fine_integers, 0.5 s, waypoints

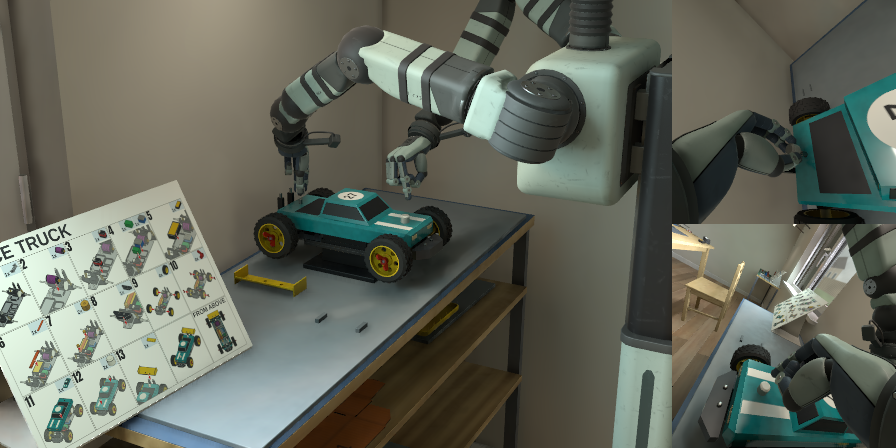R 388 -47 172, -19 35 -92, 41 88 25, 0, tips 18 37 67, 15 40 105, 5 37 63, -9 34 55. L 623 -43 152, 1 0 -100, -49 87 0, 9, tips 13 -28 104, 20 -50 105, 5 -49 105, -8 -34 49. Base. Camera -383 1565 772, 47 -81 -35, -87 -49 -1
38802,-4731,17211,-5604,-27907,-4523,0,1790,3734,6747,1474,4019,10465,475,3695,6282,-871,3388,5545,62267,-4255,15207,-7857,30344,-12,915,1345,-2795,10420,2006,-5047,10526,499,-4892,10542,-845,-3410,4895,0,0,0

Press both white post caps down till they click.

39040,-4638,16297,-5614,-27871,-4479,0,1830,3781,6746,1467,4019,10480,475,3662,6293,-870,3389,5535,62270,-4153,14701,-7858,30360,-9,0,1410,-3758,10149,1922,-4494,10369,460,-4378,10304,-848,-3604,4654,0,3,0
